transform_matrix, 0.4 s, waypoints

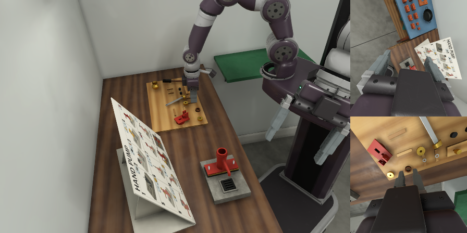R 283 -442 83, -1 1 -100, -65 -76 0, 24. L 518 141 402, 50 -5 -86, 42 -86 30, 94. Base. Camera 909 292 815, -43 -62 -66, -77 63 -8
right matrix: 0.763 -0.647 -0.006 0.283 -0.647 -0.763 0.011 -0.442 -0.012 -0.004 -1.000 0.083; gripper: 0.024
left matrix: 0.756 0.416 0.505 0.518 0.508 -0.860 -0.052 0.141 0.412 0.296 -0.862 0.402; gripper: 0.094
base: 0.000 0.000 0.000

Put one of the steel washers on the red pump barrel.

right matrix: 0.864 -0.504 0.002 0.254 -0.504 -0.864 0.000 -0.490 0.002 -0.001 -1.000 0.048
left matrix: 0.756 0.416 0.505 0.518 0.508 -0.860 -0.051 0.140 0.413 0.295 -0.862 0.403
